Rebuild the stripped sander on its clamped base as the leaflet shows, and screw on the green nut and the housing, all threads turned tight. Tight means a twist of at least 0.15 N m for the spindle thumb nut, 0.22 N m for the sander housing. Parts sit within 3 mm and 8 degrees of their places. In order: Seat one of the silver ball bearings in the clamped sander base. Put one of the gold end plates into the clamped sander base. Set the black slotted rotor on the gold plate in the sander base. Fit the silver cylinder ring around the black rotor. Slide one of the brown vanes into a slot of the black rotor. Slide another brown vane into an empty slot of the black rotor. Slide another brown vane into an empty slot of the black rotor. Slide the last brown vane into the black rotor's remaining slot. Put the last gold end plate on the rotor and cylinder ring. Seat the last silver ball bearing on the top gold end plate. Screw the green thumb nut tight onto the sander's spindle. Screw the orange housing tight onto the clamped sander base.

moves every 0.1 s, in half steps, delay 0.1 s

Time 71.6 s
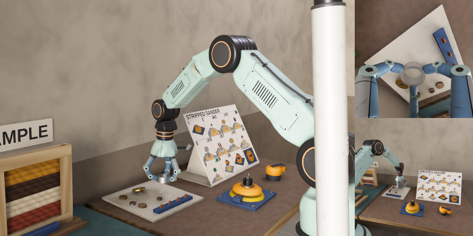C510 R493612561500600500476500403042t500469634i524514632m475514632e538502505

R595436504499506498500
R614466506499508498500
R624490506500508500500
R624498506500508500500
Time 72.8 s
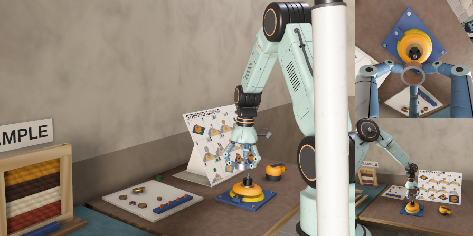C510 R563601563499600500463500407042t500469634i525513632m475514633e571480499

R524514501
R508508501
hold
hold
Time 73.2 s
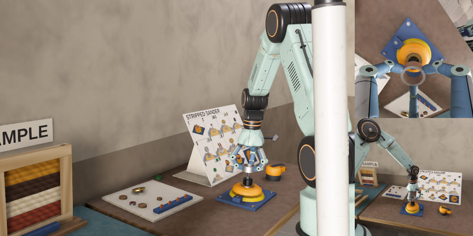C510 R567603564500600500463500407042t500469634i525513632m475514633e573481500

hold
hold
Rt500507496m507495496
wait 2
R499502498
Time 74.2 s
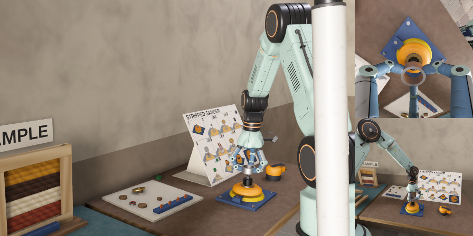C510 R567605563500600501463501407042t500470633i525514632m475514633e573481500

R500510500
R500512500
R500512500
R500510500
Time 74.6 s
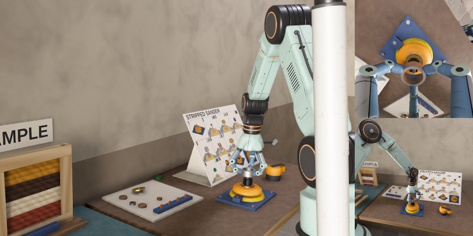C510 R567607563499600502463501407042t500470633i525514632m475514633e573482502

R500510500
R500510500
R500510500
R500510500
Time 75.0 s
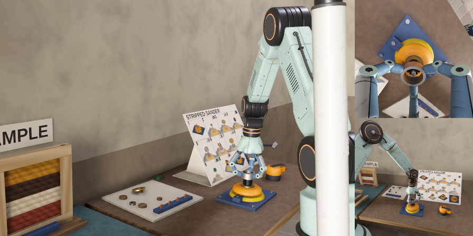C510 R567610563499600502463501407042t500470633i525514632m475514633e572483503

R500510500
R500510500
R500510500
R500510500i494496498m507494497
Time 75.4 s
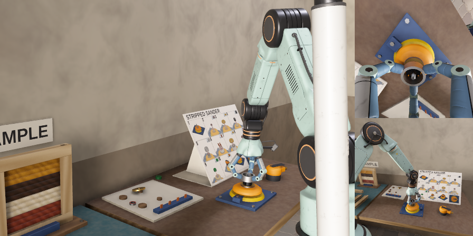C510 R567612563499600502463501407042t500470633i525514632m475514633e572484504

R500510500
R500512500
R500512500
R500508500
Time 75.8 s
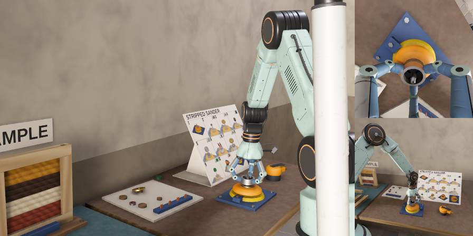C510 R567615563499600502463501407042t500470633i525514633m475514633e572485506

hold
hold
R500500500t500505497i495497498m505496498
Rt500502499i498499499m502498499
Rt500499500i501500500m499500500
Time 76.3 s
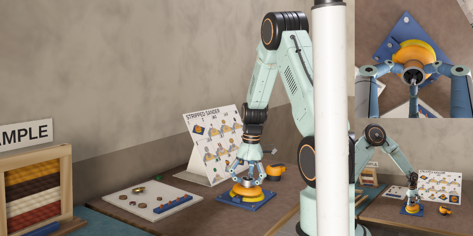C510 R567615563499600502463501407042t500470633i525514633m475514633e572486506

Rt500497500i503502500m497501500
Rt500495502i504502502m496502501
Rt500496503i505503503m495503503
Rt500499502i503502503m497503503
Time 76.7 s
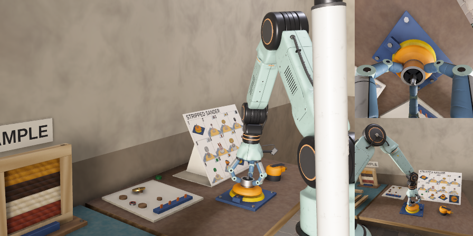C510 R567615563499600502463501407049t500466634i528516634m472515634e572486506

Rt500501500
hold
Rt500501500m501500500
R500498500t500500501
R500480500
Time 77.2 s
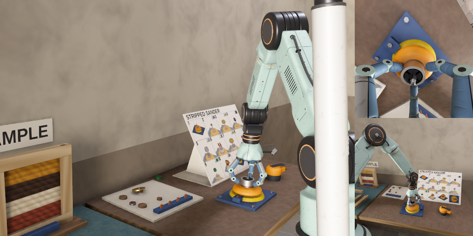C510 R567615563499600502463501407053t500466635i530517636m469518636e572486506

R499458498
R484442490500498500500
R462438480500496500500
R428464464499486498500
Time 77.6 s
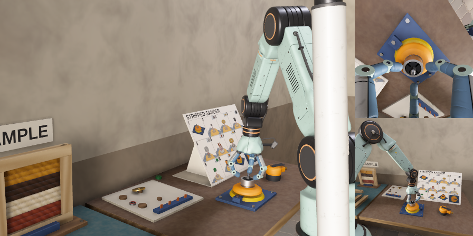C510 R565607563499600502463501407053t500466636i530517636m470518636e572482501

R401500450499476498500
R386518444499468498500
R385522443498464501500
R386522441498464501500
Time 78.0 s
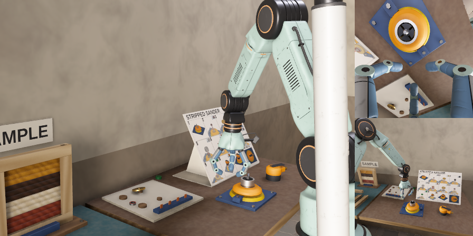C510 R546605553501600502479502402053t500466636i530517636m470518636e565479494

R386520441498464501500
R385520443498464501500
R387522443498464501500
R391524445498466501500
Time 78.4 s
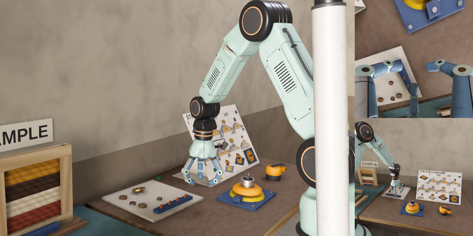C510 R521609540500600501506501400053t500466636i530517636m470518636e554482491

R397526448498468501500
R413528455498476501500
R429530465498486501500
R444526474498492501500
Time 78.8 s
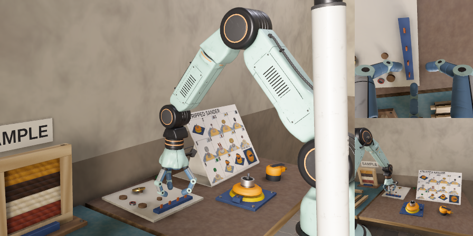C510 R499614529501600500529500404053t500466636i530517636m470518636e542487489

R461518481
R478510490
hold
hold
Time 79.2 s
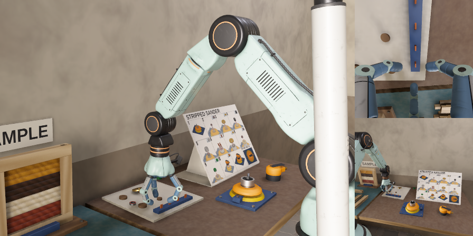C510 R490619525501600500532500405053t500466636i530517636m470518636e536492489

hold
R500500500
hold
hold
R506508501500498500500t500502498i496498497m504498497
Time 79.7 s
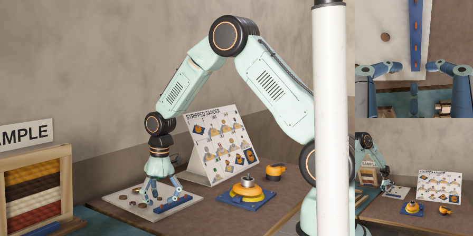C510 R490619525500600500532500405053t500466636i530517636m470518636e536492489

R511516501t500512497i489494497m510494497
R510522499t500511497m510494497
R503524500i492496499
R500520500i495497499m505497499
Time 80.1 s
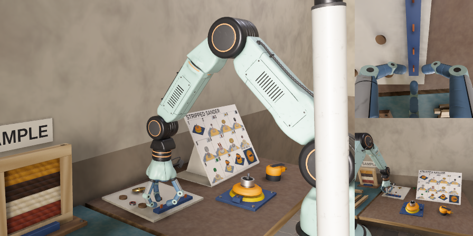C510 R491622525500600500533500406033t500476633i521512633m479513633e535493490

R500514500t500504500i495497500m505497500
R500508500501498502500t500506500i495497500
Rt500504500m504497500
R500500500500500500500t500504500
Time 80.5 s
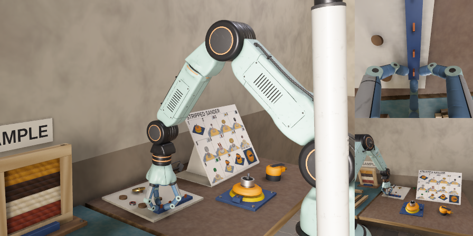C510 R491625525500600500534500406021t500481633i516509633m484510633e534494491

Rt500500499i497498498m503498498
Rt500502500i499500500m501500500
Rt500502499i496498498m504498498
Rt500499500i500500501m500500501
Rt500501500
Rt500500501i502501501
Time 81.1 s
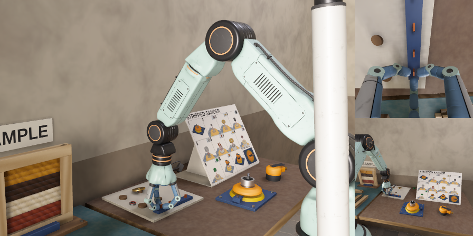C510 R491625525500600500533500406014t500483632i512507632m487507632e534494491

Rt500501500
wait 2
Rt500505500i495497500m505497500
hold
Rt500505500
Rt500505500i495497499m505497499
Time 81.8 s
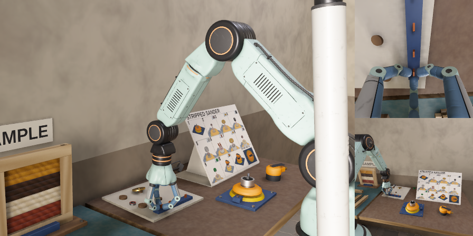C510 R491625525500600500533500406009t500488633i511506633m489506633e534494491

Rt500504500i495497500m505497500
Rt500502500i498499500
Rt500501499i498498498m501499499
Rt500502498i497498496m502499497
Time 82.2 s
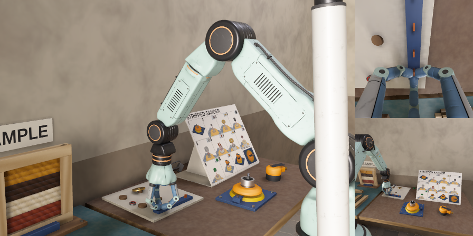C510 R491625525500600500533500406001t500491633i508505634m494504634e534494491

R500488500
R500466500
R505440503500504500500m501500499
R515416508499510498500
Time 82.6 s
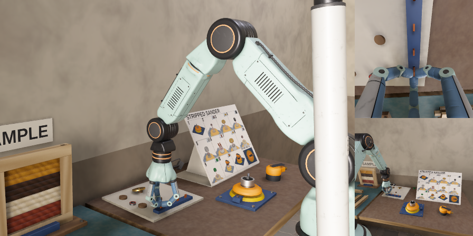C510 R491622525500600500533500406001t500491633i508505633m494503632e536492490

R539418522496524495500
R573438544496546493500
R597464560495562488500i498497498
R608486564496570485500
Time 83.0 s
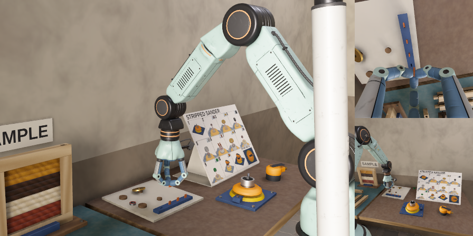C510 R500606530502600498514498401001t500491632i508506633m494504632e546484487

R610500567497574484500
R613502567499574483500
R613502567500572482500
R610502567503572482500
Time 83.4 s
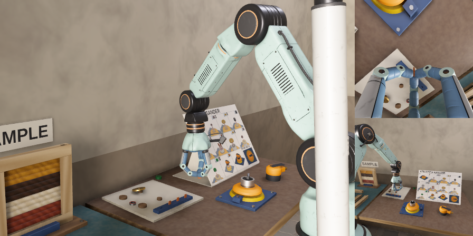C510 R524604544510599492460497408001t500491633i508505633m494504632e553484494

R608502567505570481500
R602502563505564481500
R594502557504550483500
R581502547504532489500
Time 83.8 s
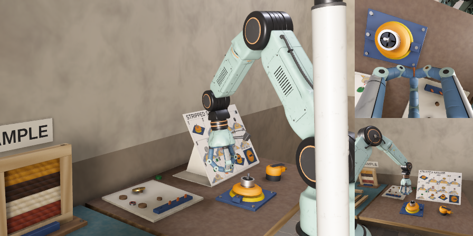C510 R548604558518597487420506440001t500491633i508505633m494504632e560487503

R561506535503518495500
R540514524
R522514513
R508508506500500497500i498496498
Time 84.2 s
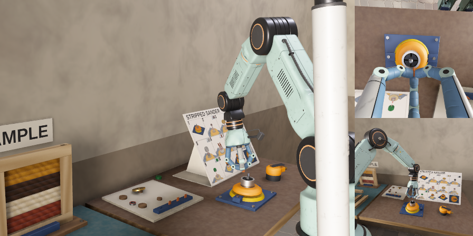C510 R562605566520597485412511455001t500491633i508505633m494504632e565490509

hold
hold
Rt500502498
Rm501500500
